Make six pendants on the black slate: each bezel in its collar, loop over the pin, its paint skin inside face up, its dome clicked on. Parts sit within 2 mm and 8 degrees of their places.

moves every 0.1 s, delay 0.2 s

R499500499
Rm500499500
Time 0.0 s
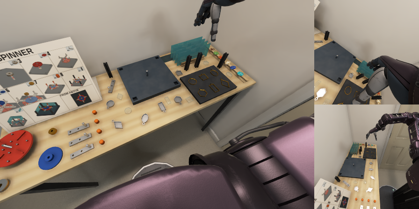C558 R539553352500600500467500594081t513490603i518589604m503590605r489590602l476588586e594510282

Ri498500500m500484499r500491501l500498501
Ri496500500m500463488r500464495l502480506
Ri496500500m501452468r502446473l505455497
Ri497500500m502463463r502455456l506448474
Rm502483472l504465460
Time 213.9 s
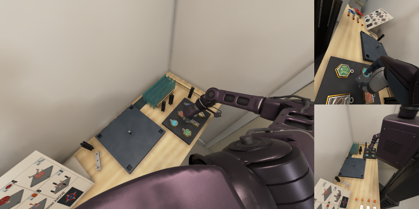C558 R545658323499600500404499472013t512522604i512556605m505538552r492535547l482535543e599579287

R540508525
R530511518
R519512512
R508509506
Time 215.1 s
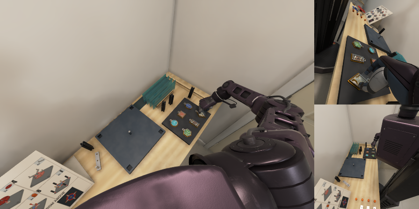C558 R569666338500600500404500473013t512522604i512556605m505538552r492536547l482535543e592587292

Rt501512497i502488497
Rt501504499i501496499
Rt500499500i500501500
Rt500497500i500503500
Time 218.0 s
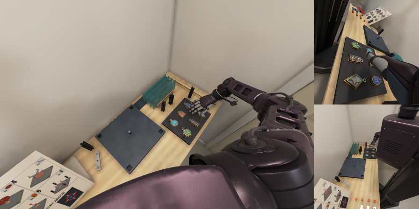C558 R569662339500600500404500472017t550582566i519608594m503614597r485613590l466597577e593584292

Rt475468494i500467499m502466461r505453455l512452465
Rt483480495l508480470
Rt492490496i500497499m501499493
Ri501495499m500500497r500500497l501500495
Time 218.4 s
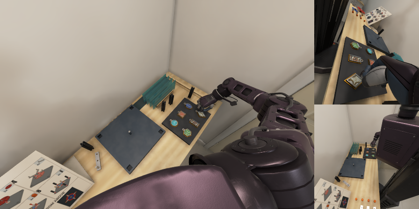C558 R569662339500600500404500472000t525544571i514545606m505537567r491534562l480533560e593584292

R499503499t497497498
R500509497
R500510496
hold
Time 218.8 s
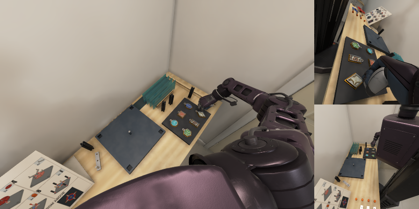C558 R569662339500600500404500472000t519538568i515541605m505537563r492533556l481532551e593584293

R499501499
hold
hold
R499504499
R499507498
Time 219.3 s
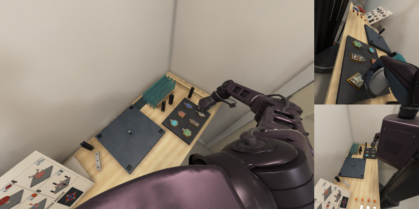C558 R569665339500600500404500472000t518537567i515541605m505537562r492533556l481532550e592586292

R499506498
R499503498i500499500
hold
Ri499501500
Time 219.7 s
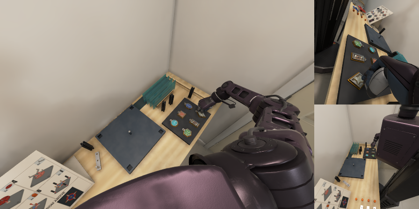C558 R569666339500600500404500473000t518537567i515539604m505537562r492533556l481532550e591587293

hold
R500504499
R500508499i500501500
R501511499
R502514498
R503514498
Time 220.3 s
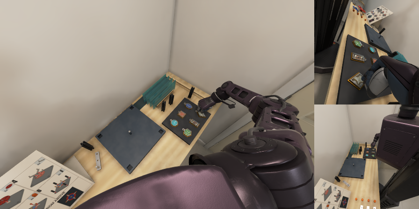C558 R569667339500600500404500473000t517536568i515537604m505537562r492533556l481532550e591587293

Ri499504501
Ri499505502
hold
Ri499506502
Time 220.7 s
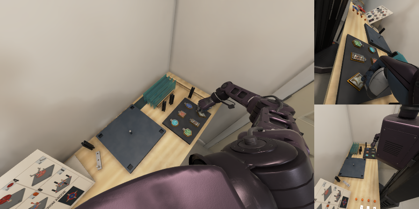C558 R570667340499600500404499473000t517536568i515536603m505537562r492533556l481532550e591588295

R503513499
R503503499i499506502
R500491501500501499500i499507502
R487485511500506500500i499507502
R471483523500512500500i499503501
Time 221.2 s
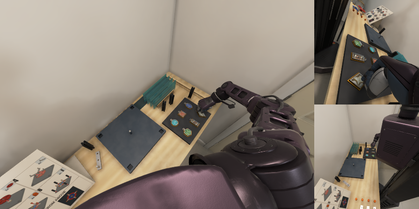C558 R570667339500600500404500473000t517536568i515538604m505537562r492533556l481532550e591588294

R461489529500515500500i500501500
R462497530500515500500i500499500
R471506524500512500500
R481510516500508500500
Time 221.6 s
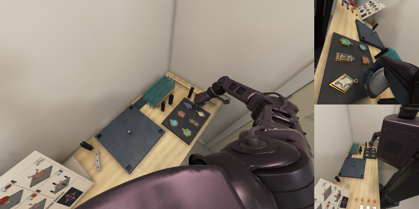C558 R560662346500600500401500486000t517537568i514542605m505537562r492533556l481532550e589586295

R491508507
R497503502501501500500
R499500499
hold
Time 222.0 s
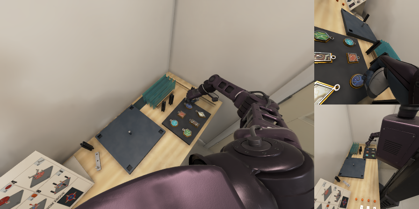C558 R552664353500600499400500498000t517537567i514540605m505537562r492533556l481532550e582590299

hold
R500502499
R499505498
R499506497
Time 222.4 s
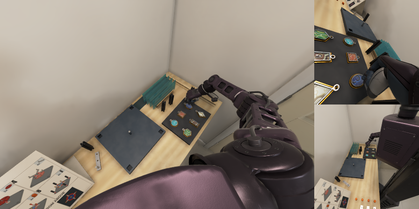C558 R552665353500600500400500498000t517537567i514540605m505537562r492533556l481532550e582590299

R499505498
R500504498
hold
hold
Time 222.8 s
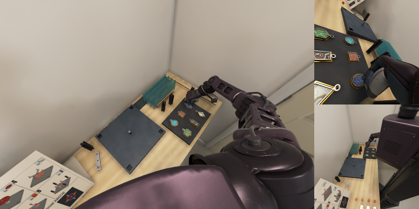C558 R552666353499600500400499498000t517537567i515540604m505537562r492533556l481532550e582591299

R501507498
R501510498i500502501
R502514498
R502516498
R503516497
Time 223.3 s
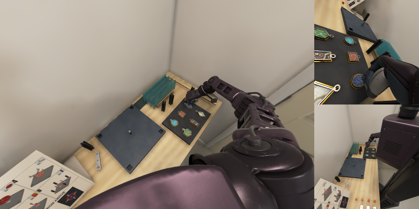C558 R552666354499600500400499498000t517537567i515539604m505537562r492533556l481532550e581592300

Ri499503501
hold
Ri499506502
Ri499507502
R504510497i499507502
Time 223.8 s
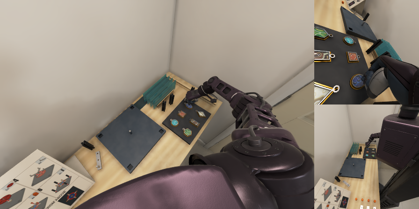C558 R552667355498600501400498498000t517536568i515537603m505537562r492533556l481532550e580592301

R504500497i498508503e508494498
R502487495i498508503
R500473492
R497460487i500499500
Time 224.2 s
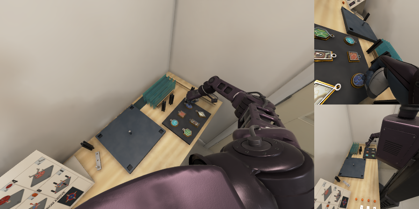C558 R553666353500600500400500498000t517537568i514542605m505537562r492533556l481532550e581591299

R496455482i501496499
R496455482
R496458484
R497466487
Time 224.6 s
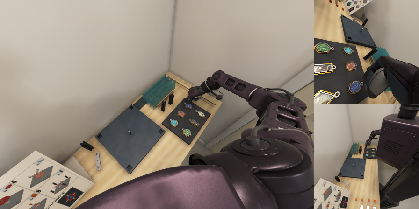C558 R552651348500600500400500498000t517537567i514542605m505537562r492533556l481532550e592582295

R497475490
R498484493
hold
hold
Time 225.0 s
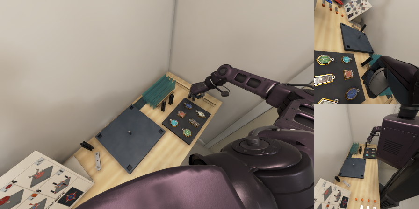C558 R551638343500600500400500498000t517537567i515541605m505537562r492533556l481532550e599573291

hold
hold
hold
Rt500501502i499502501
Rt499499515i498514503
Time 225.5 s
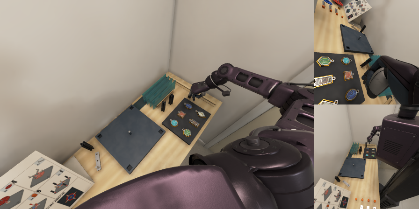C558 R551638343500600500400500498000t517537567i515541605m505537562r492533556l481532550e600571290

Rt498484532i498531503
Rt496464535i498542500
Rt496455522i500536496l501500500
hold
Rt499481498
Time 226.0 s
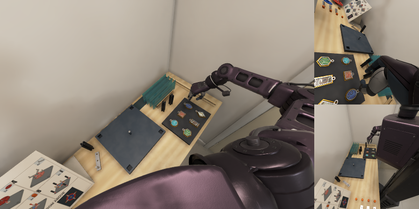C558 R551638343500600500400500498026t515517603i512574608m505537562r492533556l482532550e600571290

hold
hold
hold
hold
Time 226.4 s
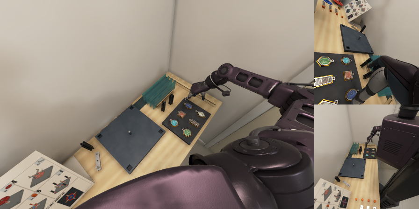C558 R551638343500600500400500498058t513490604i513585605m505537562r492533556l482532551e600571290

hold
hold
hold
hold
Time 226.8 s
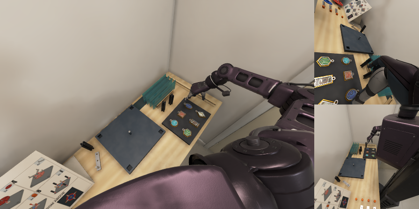C558 R551638343500600500400500498059t513489603i513585605m505537562r492533556l482532551e600571290

hold
hold
hold
hold
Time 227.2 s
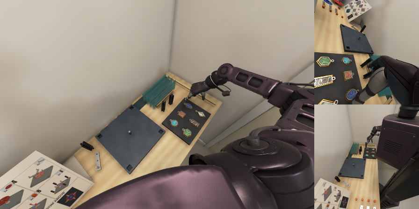C558 R551638343500600500400500498059t513489603i513585605m505537562r492533556l482532551e600571290

done
